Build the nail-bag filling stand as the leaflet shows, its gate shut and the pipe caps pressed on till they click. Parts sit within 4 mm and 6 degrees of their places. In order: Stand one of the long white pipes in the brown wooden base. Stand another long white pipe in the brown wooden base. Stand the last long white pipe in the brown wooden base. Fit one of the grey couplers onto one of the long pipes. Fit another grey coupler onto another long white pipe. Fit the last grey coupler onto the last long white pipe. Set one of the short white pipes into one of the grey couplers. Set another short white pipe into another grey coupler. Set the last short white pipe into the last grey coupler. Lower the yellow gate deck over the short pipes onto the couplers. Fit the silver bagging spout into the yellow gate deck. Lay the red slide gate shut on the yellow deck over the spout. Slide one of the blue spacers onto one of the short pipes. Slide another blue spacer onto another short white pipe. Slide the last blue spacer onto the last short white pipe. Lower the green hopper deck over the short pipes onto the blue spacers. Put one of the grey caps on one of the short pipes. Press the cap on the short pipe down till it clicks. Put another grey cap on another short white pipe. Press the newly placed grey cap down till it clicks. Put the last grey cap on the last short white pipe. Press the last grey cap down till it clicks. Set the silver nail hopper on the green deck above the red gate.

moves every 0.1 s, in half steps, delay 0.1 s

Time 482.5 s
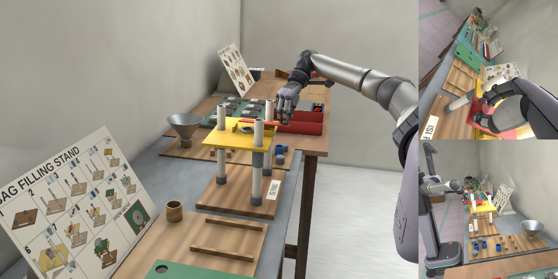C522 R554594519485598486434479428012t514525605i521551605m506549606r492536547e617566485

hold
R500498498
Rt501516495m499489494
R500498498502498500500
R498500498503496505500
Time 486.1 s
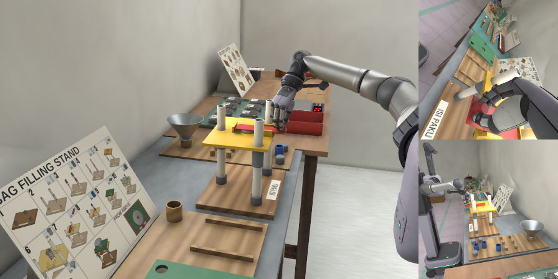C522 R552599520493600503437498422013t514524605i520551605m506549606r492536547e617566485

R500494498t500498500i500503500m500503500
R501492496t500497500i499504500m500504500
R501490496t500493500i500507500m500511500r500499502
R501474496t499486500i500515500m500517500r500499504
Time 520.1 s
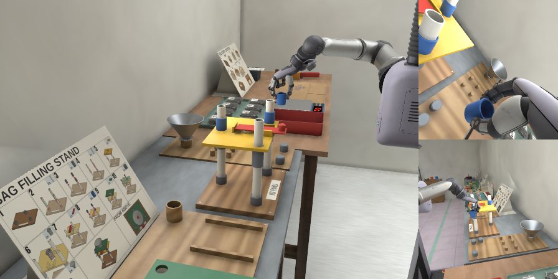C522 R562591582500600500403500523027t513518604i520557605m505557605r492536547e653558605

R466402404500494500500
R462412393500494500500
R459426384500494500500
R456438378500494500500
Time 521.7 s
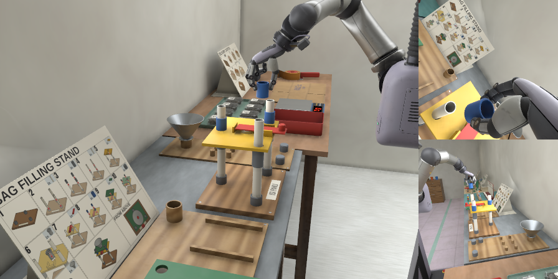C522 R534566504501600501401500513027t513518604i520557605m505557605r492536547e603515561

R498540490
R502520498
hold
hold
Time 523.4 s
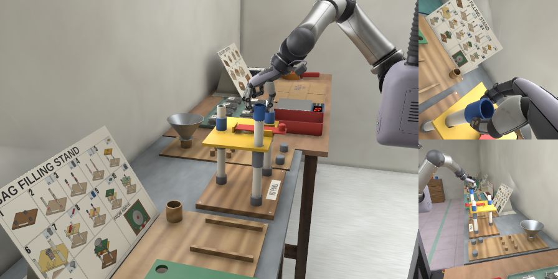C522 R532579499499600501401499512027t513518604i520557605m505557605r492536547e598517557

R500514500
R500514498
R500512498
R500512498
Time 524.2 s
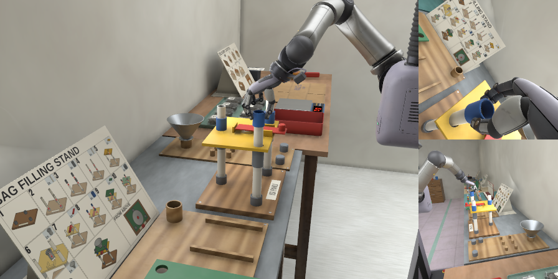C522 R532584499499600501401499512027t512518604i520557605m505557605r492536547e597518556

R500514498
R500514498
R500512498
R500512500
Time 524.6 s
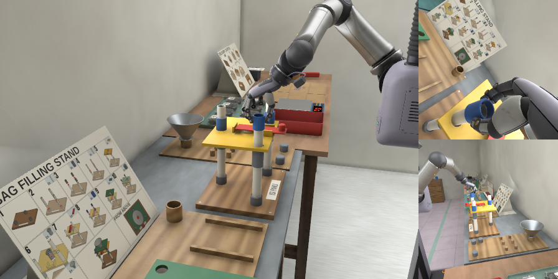C522 R532586499499600501401499512027t512518604i520557605m505557605r492536547e596519556

R500512500
R500512498
R500514498
R500514498
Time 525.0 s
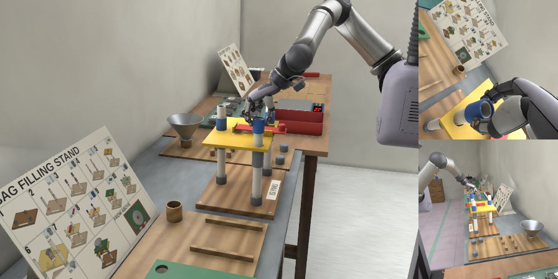C522 R532589500499600501401499512027t512518604i520557605m505557605r492536547e595519556

R502514498
R502514498
R502514498
R500514500
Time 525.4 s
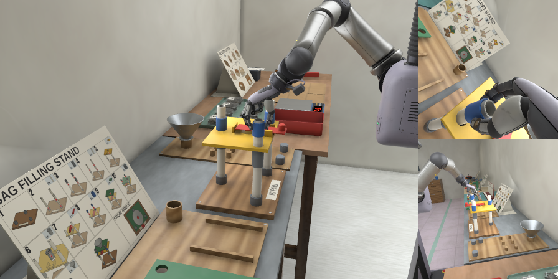C522 R532591499499600501401499512027t512518604i520557605m505557605r492536547e594519555

R500512500
R500512500
R500512498
R500514498
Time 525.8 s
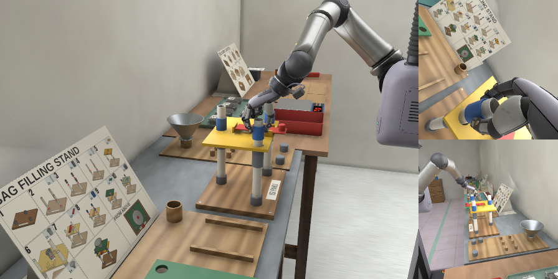C522 R532593500499600501401499512027t512518604i520557605m505557605r492536547e594520555

R500514498
R500514498
R500512500
R500512500
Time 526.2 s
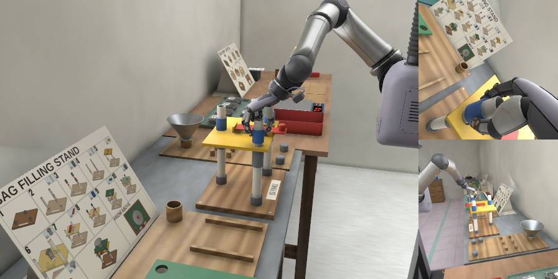C522 R532596499499600501401499512027t512518604i520557605m505557605r492536547e593521554

R500512498
R500510498
hold
hold
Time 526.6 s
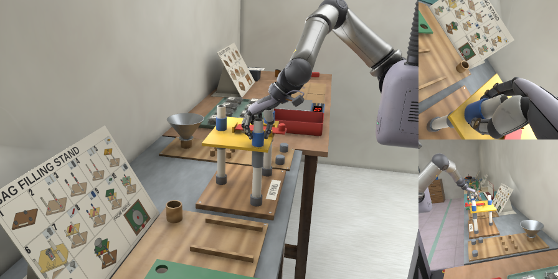C522 R532598499499600501401499512027t512518604i520557605m505557605r492536547e592521554

hold
hold
hold
hold
R502502500
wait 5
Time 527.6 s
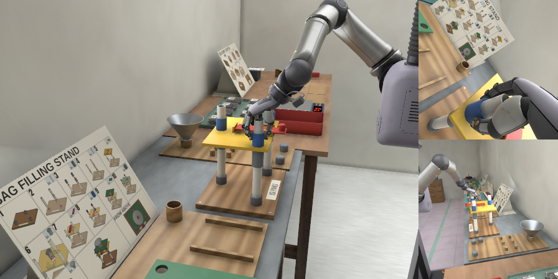C522 R532598499499600501401499512027t512518604i520557605m505557605r492536547e592521554

hold
Rt502515497
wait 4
R500500498t501514497
Rt501507499i499497499m500497499
R500494498t500499500i500501500m500501500e499504504
R500480500t500498500i500502500m500502500e505500507
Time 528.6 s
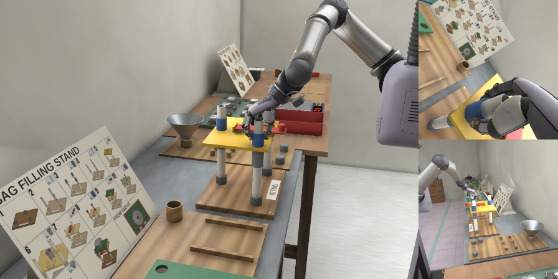C522 R532598499499600501401499512028t513517604i520558605m505557605r492536547e592521554

R500460500t500497500i500503500m500503500e511492510
R500434498t500497500i500504500m500504500e521482509
R500416498t500493500i500509500m500510500r500499502e524478512
R500424498500494500500t500485500i500516500m500517500r500499504
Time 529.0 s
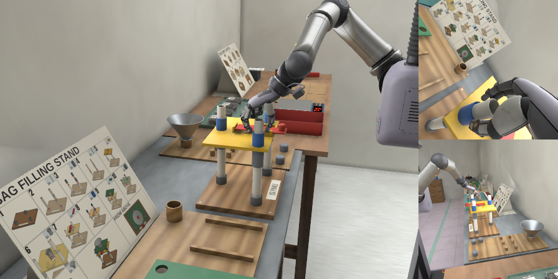C522 R532591500499600501401499512035t513514605i520562605m505561605r492536547e594520555

R498442498500486500500t500479500i500522500m500522500r500500505
R495462495500476500500t500481498i500519499m500521499r500499505
R493474493500466500500i500512498m500513499r500499504
R492480489500460500500t500495499i500506499r500499503
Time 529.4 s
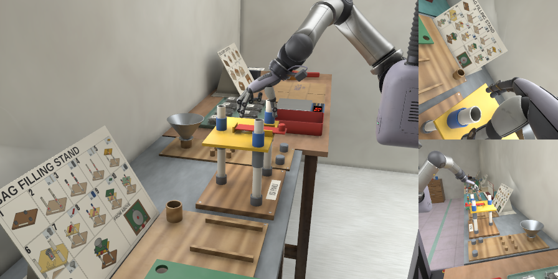C522 R532582499499600501400499504080t512492604i520585605m505586605r492535552e597518558

R490484488500458500500m500502500r500499502
R488484488500458500500
R488486488500458498500r500500501e486532526
R486486488500458498500
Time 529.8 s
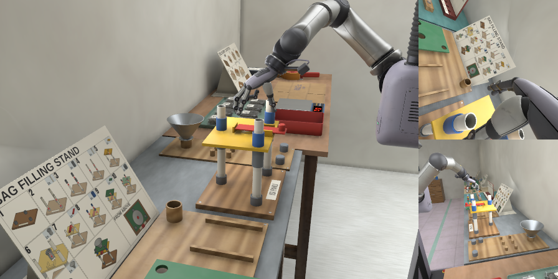C522 R530579497499600501402499479080t512489603i520589604m505590605r492533555e596521562

R488488488498458498500
R488488488498460500500
R490488488498462500500
R490488488500470500500
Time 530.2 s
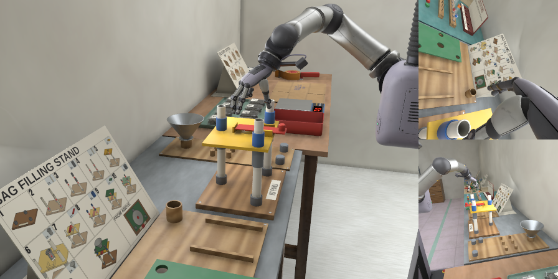C522 R528577495500600500410500457080t512489603i520589604m505590605r492534555e594526566

R490488488500478500500
hold
hold
hold
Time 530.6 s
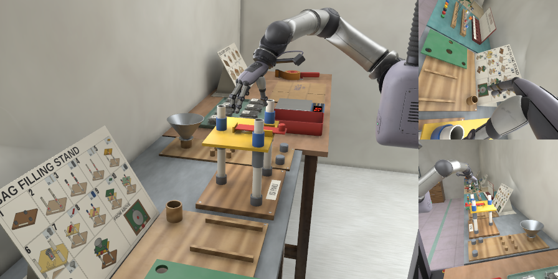C522 R526575494500600500416500446080t512489603i520589604m505590605r492534555e591529566

hold
B500503500
B500510500
B499521500
B499533500
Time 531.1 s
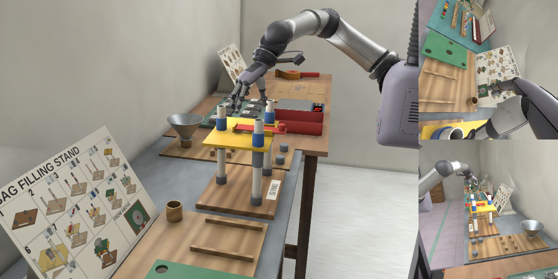C522 R525575493500600500416500446080t512489603i520589604m505590605r492534555e591529565

B498544500
B498553500
B497560501
B497565501
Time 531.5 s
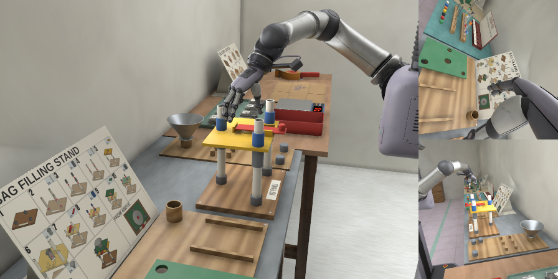C522 R520575474500600500416500446080t512489603i520589604m505590605r492534555e586529548

B497568500
B498570500
B498569500
B497567501
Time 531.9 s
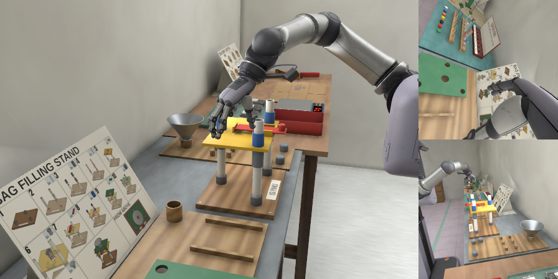C522 R512575446500600500416500446080t512489603i520589604m505590605r492534555e578529522

B497562500
B498556500
B498547500
B498538501
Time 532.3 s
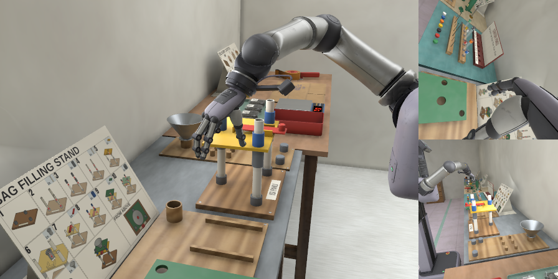C522 R504575421500600500416500446080t512489603i520589604m505590605r492534555e570529497

B499527500
B500516500
hold
hold
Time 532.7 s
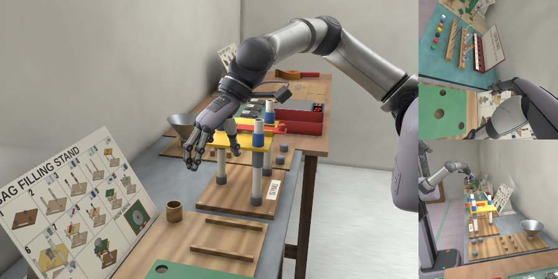C522 R501575411500600500416500446080t512489603i520589604m505590605r492534555e567529485

hold
hold
hold
R498516498500498500500
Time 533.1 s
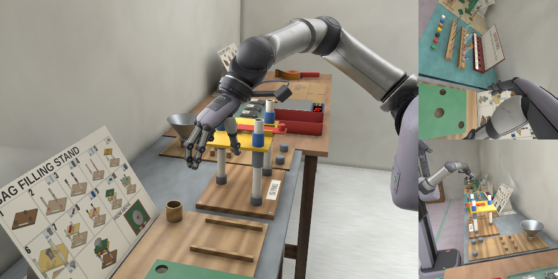C522 R502575413500600500416500446080t512489603i520589604m505590605r492534555e567529485

R498538502500494500500
R493568503500482500500
R491592505500472500500
R489608504500464500500e469574519
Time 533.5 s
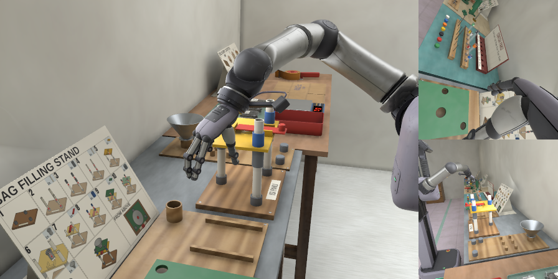C522 R501582413500600500419500441080t512489603i520589604m505590605r492534555e566532486

R489618504500460500500e467586519
R487622504500458500500e467594515
R487624504500456500500e470596508
R487624504500456500500e473600502
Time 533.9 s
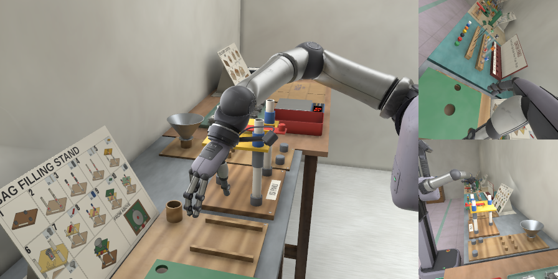C522 R499602414500600500435500424080t512489603i520589604m505590605r492534555e560545489

R489622504500458500500e478600497
R489622506500458500500e480604489
R489622506502458502500e486606484
R489618506502464502500
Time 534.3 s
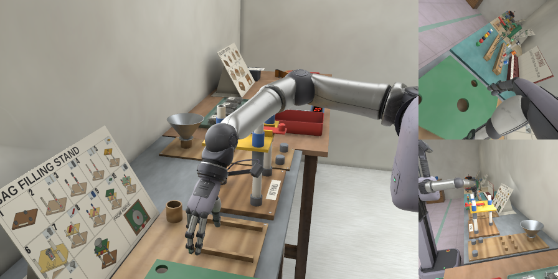C522 R496623415501600500456500410080t512489603i520589604m505590605r492534555e556562488

R491610503502470502500
R493592503500482500500
R498568500
R500538500
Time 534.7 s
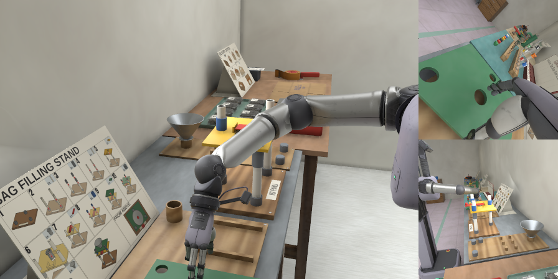C522 R495641416500600500471500404080t512489603i520589604m505590605r492534555e554577484

hold
hold
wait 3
R502498500
hold
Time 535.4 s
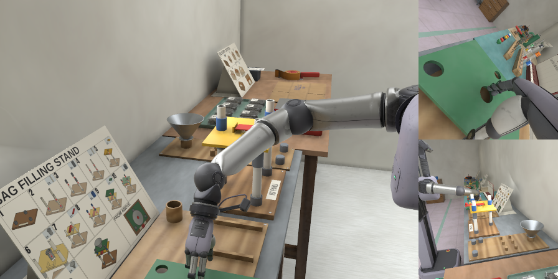C522 R495645416500600500471500404080t512489603i520589604m505590605r492534555e554579483

R502498500
R500498500
hold
hold
hold
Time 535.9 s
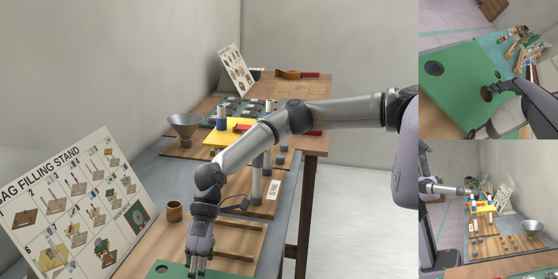C522 R495644416500600500471500404080t512489603i520589604m505590605r492534555e554579483

R502508498t500504501i500493501m500495500
R504518499t500505501i500492501
R504526499i500493501m500495500
R502526498t500507500i500495500m500495500
R502520498t500506500i500495500m500495500
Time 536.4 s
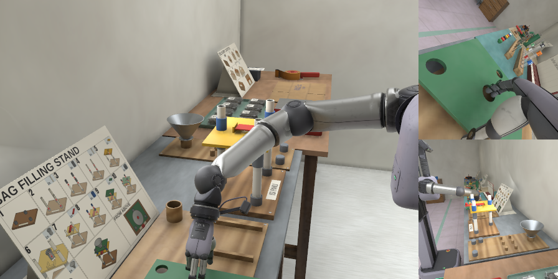C522 R495647416500600500471500404077t513494604i520582605m505585605r492534555e555581483

Rt500506500i500496500m500495500
Rt500506500i500496500m500495500
Rt500506500i500495500m500495500
Rt500503500m500495500
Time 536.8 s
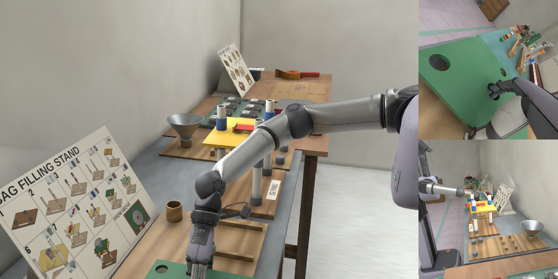C522 R495650416500600500471500404064t513501604i520576605m505579605r492534555e555582482

Rt500500501i501500500m500495500
Ri500501500m500495500
Rm500498500
Rt501515500i499493500m500495500r500500499
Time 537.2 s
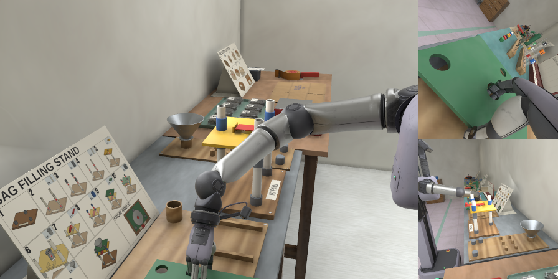C522 R495649416500600500471500404060t512501605i520575605m505573605r492534555e555582482

R500498500t502530496i499486499m500489498r500500497
Rt502539491i499482498m500483496
R500496498t502537492i499482498
R500482498i499481498m499482496r500500498
R502462498r500500498
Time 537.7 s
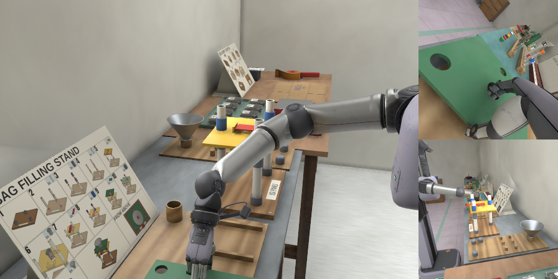C522 R495650416500600500471500404055t513506605i520573605m506573605r492534553e555582482

R502436502500504502500r500500498e499466520
R505412507500508502500e507450533
R509390518500520502500r500500498e511430544
R516376529500532500500e524410554
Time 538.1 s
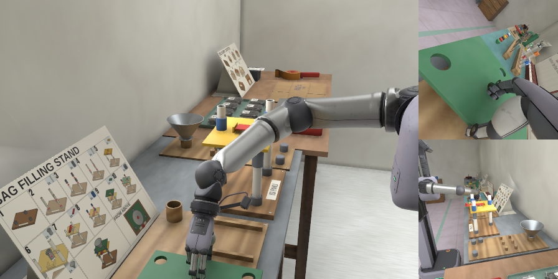C522 R495641417500600501470500405055t512505605i520573605m505573605r492534551e555577485

R523374544498542500500e535402562
R528376557498544500500r500501498e550400567
R534386570498546500500e562408568
R536392579498544500500e572420568
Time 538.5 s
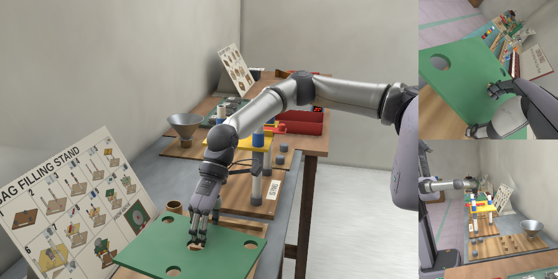C522 R498621423500600501451501413055t512505605i520573605m505573605r492534549e560561495

R541400587500546500500e583430568
R542406594500544500500r500501499
R545412598500546500500
R545416600500544500500
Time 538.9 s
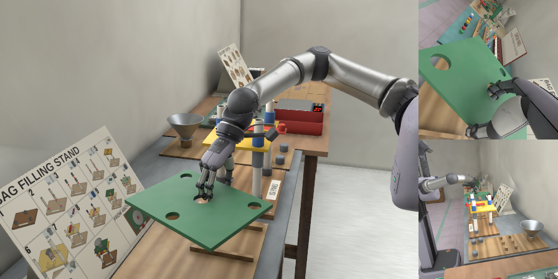C522 R504604438500600501430500429055t512505605i520573605m505573605r492535547e573549506

R547422602500544500500
R546426604500544500500e600486548
R548430607500546500500
R548432609500546500500
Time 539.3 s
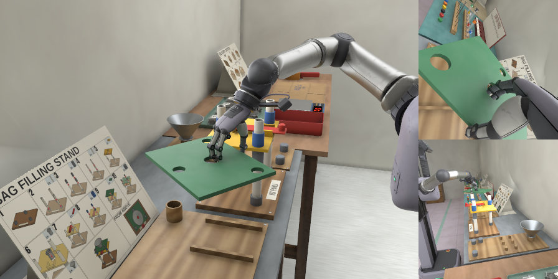C522 R512591455500600501414500449055t512505605i520573605m505573605r492536547e589542514

R549434611500546500500
R549436613500544500500
R549440613500544500500
R551444615500544500500e578530518
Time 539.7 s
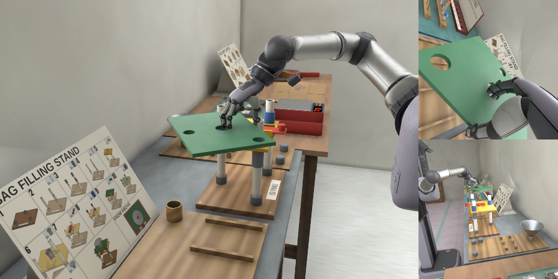C522 R520580474500600500403500474055t512505605i520573605m505573605r492536547e605543520

R551448615502546500500e571534515
R550450617502546500500
R552456621502546500500
R552466621500544500500
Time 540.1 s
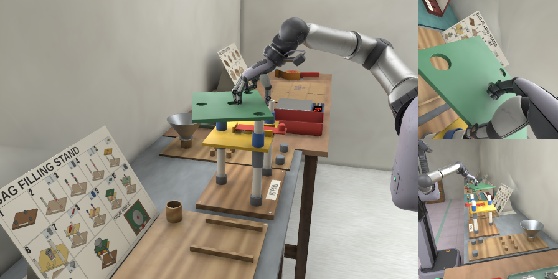C522 R528571494500600500400500500055t512505605i520573605m505573605r492536547e618548523

R552486621500540500500
R549508615502534500500
R538538591502524500500
R527560563
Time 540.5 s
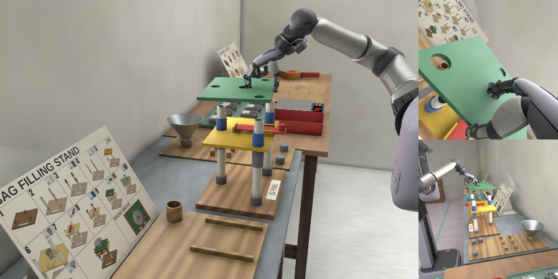C522 R537568514500600499403500524055t512505605i520573605m505573605r492536547e627555524

R515566533
R506554513
R502532500
hold
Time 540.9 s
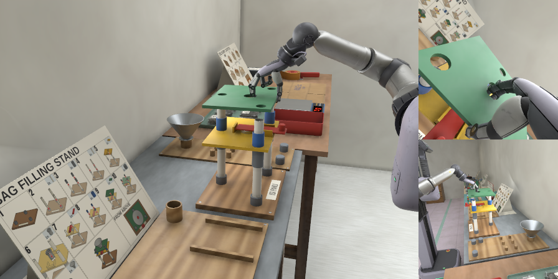C522 R541579523500600500404500529055t512506605i520573605m505573605r492536547e632562524

hold
hold
hold
hold
hold
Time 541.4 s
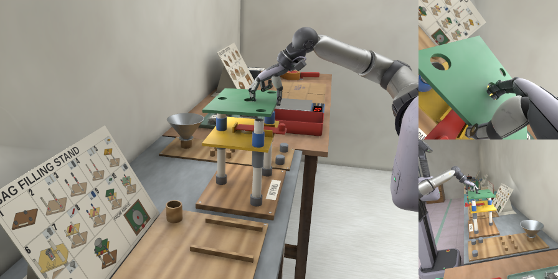C522 R541581523500600500404500529055t512506605i520573605m505573605r492536547e633563524

R498498498
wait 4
R499500496502500502500
R497504493503500505500
R495508493
R497510493
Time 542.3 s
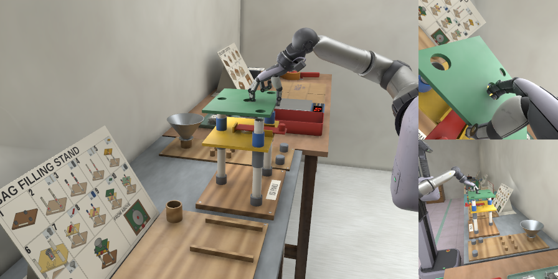C522 R540581523500600501404499529055t512506605i520573605m505573605r492536547e633563524

R499512496
R500512498
R500512498
R500510498
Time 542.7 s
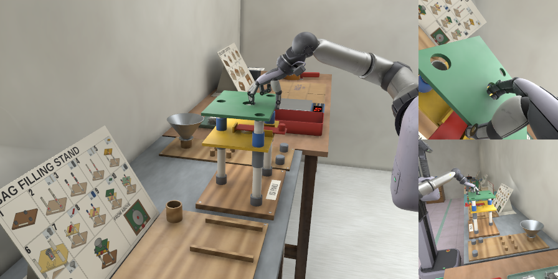C522 R540584522499600501404498529055t512505605i520573605m505573605r492536547e633564524

R500510498
R500510498
R500512498
R500512498
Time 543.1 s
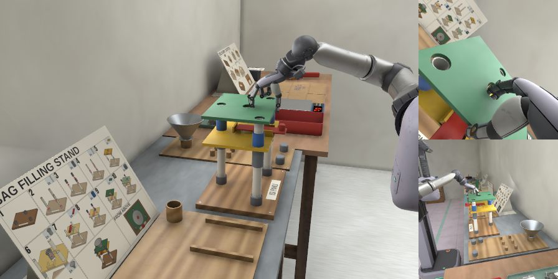C522 R540586522499600501404498529055t512505605i520573605m505573605r492536547e634565524

R500512498
R501512496
R499512496
R499510496
